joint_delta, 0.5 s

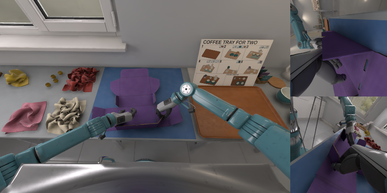R joints 40 28 -58 78 83 -67 -58, 386 -100 811, -21 0 -98, -1 100 0, 0, tips 26 44 123, 17 53 125, 4 45 122. L joints 15 39 -57 103 5 -18 -34, 422 102 816, 78 -1 -63, -1 100 -2, 28, tips 15 -25 124, 21 -68 125, 4 -69 125. Torso joints 382. Base. Head 0 56. Camera 115 0 1426, 56 0 -83, 0 -100 0

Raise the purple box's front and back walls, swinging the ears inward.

R499499500498497502502500t495530484i502481491m500495498 L704561383560822342524499t501499500i500500500m500499500 B500500500
